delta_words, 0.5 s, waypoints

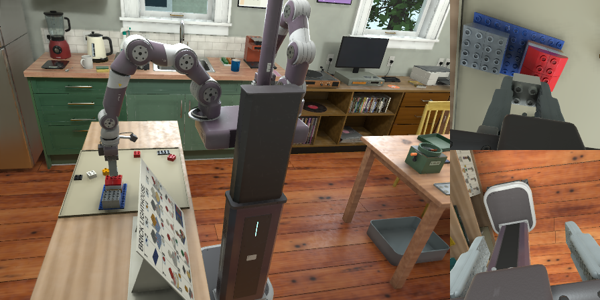R 238 563 1558, 0 100 0, 96 0 28, 94. L -387 742 1075, -1 100 1, -30 -1 95, 30. Base. Camera 866, 4 50 87, 100 -8 0

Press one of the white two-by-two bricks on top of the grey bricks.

R near 1 tipaway 0 L right 7 down 23 near 70 tipnear 1 cw 7 close 30 B500500500
